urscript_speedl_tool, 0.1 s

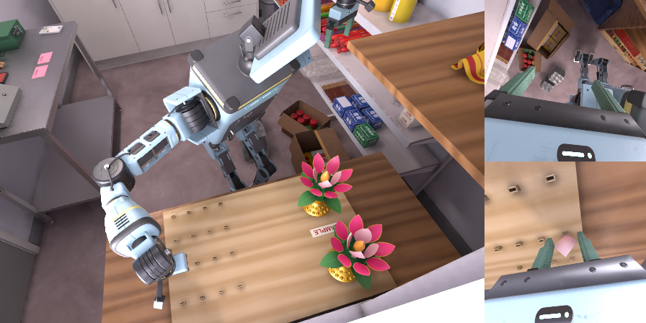R -267 827 200, -5 98 17, -97 0 -25, 46. L 331 549 974, 0 100 0, -76 0 -65, 110. Base. Camera 890, -6 81 59, 100 7 0

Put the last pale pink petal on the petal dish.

speedl(in_tool([0.000, 0.000, 0.000, 0.00, 0.00, 0.00]), a=5) # right
rq_move(148) # right
speedl(in_tool([0.000, 0.000, 0.000, 0.00, 0.00, 0.00]), a=5) # left
rq_move(0) # left
set_base([0.000, 0.000, 0.00])
